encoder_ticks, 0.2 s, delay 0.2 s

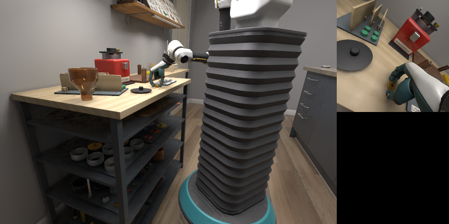R joints -20 7 115 -24 -73 57, 305 -335 856, 0 0 -100, 64 -77 0, 27, tips 15 25 124, 24 67 125, 5 68 125, -10 42 59, -22 41 53. Torso joints 454. Base. Camera 720 560 1025, -46 -83 -32, -88 48 2
1817,2123,3354,1770,1221,2691,27,15,25,124,24,67,125,5,68,125,-10,42,59,-22,41,53,454,0,0,2048

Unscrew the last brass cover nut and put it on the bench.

1827,2137,3399,1785,1162,2685,28,15,25,124,24,67,125,6,69,125,-10,41,64,-21,39,59,454,0,0,2048
